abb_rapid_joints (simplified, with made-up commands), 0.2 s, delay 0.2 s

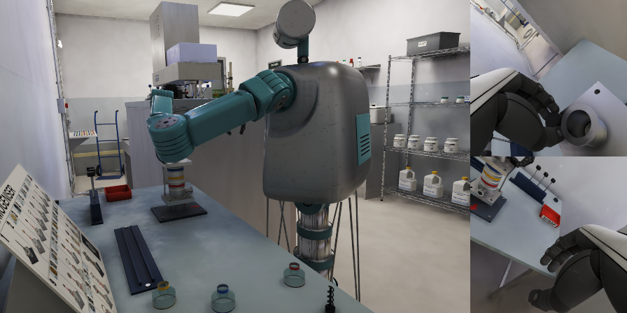R joints 96 55 -83 127 77 -63 31, 421 -129 257, 0 0 -100, 71 71 0, 38, tips 14 20 124, 24 73 125, 7 73 125. L joints 46 60 -33 119 66 -76 15, 467 267 208, 0 1 -100, -88 48 0, 20, tips 16 -29 124, 24 -64 125, 7 -64 125. Torso joints 367. Base. Camera -372 1019 393, 56 -81 -18, -82 -57 -3
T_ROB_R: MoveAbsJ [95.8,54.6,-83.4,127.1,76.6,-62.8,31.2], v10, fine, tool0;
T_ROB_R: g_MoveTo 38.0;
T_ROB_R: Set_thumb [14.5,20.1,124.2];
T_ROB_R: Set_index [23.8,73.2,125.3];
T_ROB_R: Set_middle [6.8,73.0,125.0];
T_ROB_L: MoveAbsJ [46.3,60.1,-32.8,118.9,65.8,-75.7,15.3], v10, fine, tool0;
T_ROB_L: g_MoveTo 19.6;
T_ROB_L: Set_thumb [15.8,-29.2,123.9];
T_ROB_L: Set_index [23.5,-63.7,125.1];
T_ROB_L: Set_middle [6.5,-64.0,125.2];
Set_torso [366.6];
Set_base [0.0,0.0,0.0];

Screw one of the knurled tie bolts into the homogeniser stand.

T_ROB_R: Set_thumb [14.6,20.0,124.2];
T_ROB_L: MoveAbsJ [56.8,51.1,-36.2,93.0,96.6,-89.9,-51.0], v600, fine, tool0;
T_ROB_L: g_MoveTo 1.6;
T_ROB_L: Set_thumb [17.3,-51.2,116.5];
T_ROB_L: Set_index [22.0,-52.0,120.9];
T_ROB_L: Set_middle [5.6,-52.4,120.0];
Set_base [0.0,0.1,0.0];
